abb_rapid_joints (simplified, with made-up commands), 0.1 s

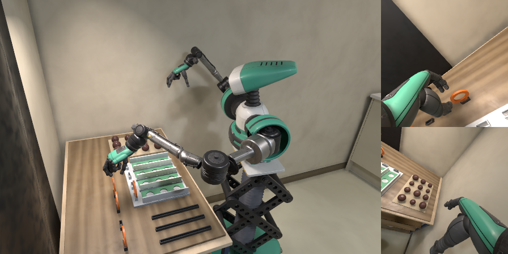R joints -43 83 96 117 94 -98 20, 366 -418 1192, 0 0 -100, 100 0 0, 96, tips 15 -12 123, 23 106 124, 6 106 125, -10 40 67, -21 39 60. L joints 92 35 -79 81 47 -75 62, 678 173 998, 10 3 -99, -96 -25 -11, 30, tips 15 -25 125, 24 -69 126, 6 -70 125, -10 -40 63, -22 -39 57. Torso joints 243. Base. Camera 501 1096 1681, -13 -88 -45, -99 12 4
T_ROB_R: MoveAbsJ [-42.6,82.8,96.0,116.8,93.7,-98.2,19.8], v10, fine, tool0;
T_ROB_R: g_MoveTo 96.0;
T_ROB_R: Set_thumb [15.0,-12.3,123.0];
T_ROB_R: Set_index [23.2,105.5,124.3];
T_ROB_R: Set_middle [5.9,106.3,125.3];
T_ROB_R: Set_ring [-10.2,39.7,66.6];
T_ROB_R: Set_little [-21.4,39.0,59.8];
T_ROB_L: MoveAbsJ [92.0,35.3,-79.1,80.9,47.1,-75.0,61.9], v10, fine, tool0;
T_ROB_L: g_MoveTo 29.6;
T_ROB_L: Set_thumb [14.5,-24.7,124.9];
T_ROB_L: Set_index [24.1,-69.2,125.7];
T_ROB_L: Set_middle [6.1,-69.6,125.4];
T_ROB_L: Set_ring [-10.1,-40.0,63.0];
T_ROB_L: Set_little [-21.7,-39.3,57.3];
Set_torso [242.7];
Set_base [0.0,0.0,0.0];

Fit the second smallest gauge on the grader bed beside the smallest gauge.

T_ROB_R: Set_thumb [14.9,-12.0,123.1];
T_ROB_R: Set_index [23.3,105.6,124.3];
T_ROB_R: Set_middle [6.0,106.3,125.3];
T_ROB_R: Set_ring [-10.3,39.7,66.5];
T_ROB_R: Set_little [-20.8,38.6,59.4];
T_ROB_L: MoveAbsJ [91.7,31.8,-79.1,75.2,46.3,-72.9,60.7], v300, fine, tool0;
T_ROB_L: g_MoveTo 29.5;
T_ROB_L: Set_thumb [14.6,-24.4,124.9];
T_ROB_L: Set_index [24.0,-69.3,125.7];
T_ROB_L: Set_middle [6.0,-69.7,125.3];
T_ROB_L: Set_ring [-10.2,-40.0,64.0];
T_ROB_L: Set_little [-21.0,-39.3,59.0];
Set_base [-0.1,0.0,0.0];
